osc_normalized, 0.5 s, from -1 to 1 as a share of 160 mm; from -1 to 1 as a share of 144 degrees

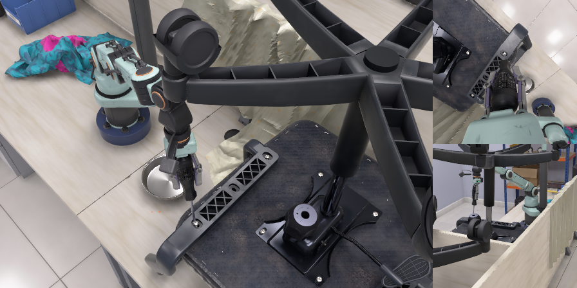R 460 236 1135, 18 9 -98, 17 -98 -6, 31. Camera 910 288 1828, -61 1 -79, 1 100 0

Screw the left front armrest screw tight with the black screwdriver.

[0.004, 0.003, -0.027, 0.021, 0.016, -0.123, 0.52]
